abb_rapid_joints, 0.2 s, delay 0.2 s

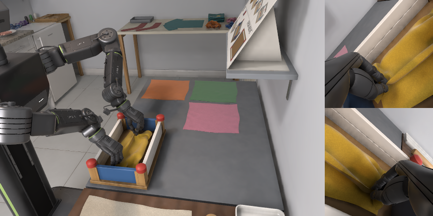R joints 104 25 -126 118 50 -68 114, 484 -74 44, -3 0 -100, 99 -13 -3, 0, tips 13 34 105, 18 45 106, 4 42 104, -11 38 102, -23 40 92. L joints 104 36 -126 116 46 -54 93, 508 109 44, -3 0 -100, -99 13 3, 0, tips 14 -31 104, 19 -42 106, 2 -37 105, -11 -38 103, -24 -40 92. Torso joints 644. Base. Camera 859 -742 713, -22 83 -52, 97 21 -7
T_ROB_R: MoveAbsJ [104.3,25.4,-125.6,117.6,49.7,-67.8,114.0], vmax, fine, tool0;
T_ROB_R: g_MoveTo 0.0;
T_ROB_R: Set_thumb [13.2,33.9,104.8];
T_ROB_R: Set_index [17.7,44.6,106.2];
T_ROB_R: Set_middle [4.4,41.8,104.5];
T_ROB_R: Set_ring [-10.6,37.8,102.2];
T_ROB_R: Set_little [-23.2,39.8,91.9];
T_ROB_L: MoveAbsJ [104.1,36.0,-126.3,115.8,46.4,-54.3,93.1], vmax, fine, tool0;
T_ROB_L: g_MoveTo 0.0;
T_ROB_L: Set_thumb [14.0,-31.1,104.3];
T_ROB_L: Set_index [18.9,-42.4,105.6];
T_ROB_L: Set_middle [2.4,-37.4,104.9];
T_ROB_L: Set_ring [-10.7,-38.4,102.5];
T_ROB_L: Set_little [-23.6,-39.6,91.8];
Set_torso [644.0];
Set_base [0.0,0.0,0.0];

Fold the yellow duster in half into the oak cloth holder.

T_ROB_R: MoveAbsJ [104.3,25.8,-125.5,117.5,50.9,-67.2,113.0], vmax, fine, tool0;
T_ROB_R: Set_thumb [17.2,64.5,88.4];
T_ROB_R: Set_index [16.2,25.3,97.2];
T_ROB_R: Set_middle [4.3,35.7,101.2];
T_ROB_R: Set_little [-22.7,39.7,91.8];
T_ROB_L: MoveAbsJ [104.4,35.8,-126.4,115.7,48.2,-54.1,92.0], vmax, fine, tool0;
T_ROB_L: Set_thumb [16.9,-60.0,90.0];
T_ROB_L: Set_index [15.0,-23.2,96.1];
T_ROB_L: Set_middle [4.7,-30.3,100.6];
T_ROB_L: Set_ring [-10.6,-39.0,102.5];
T_ROB_L: Set_little [-23.5,-39.5,91.8];
Set_base [-0.1,0.0,0.0];
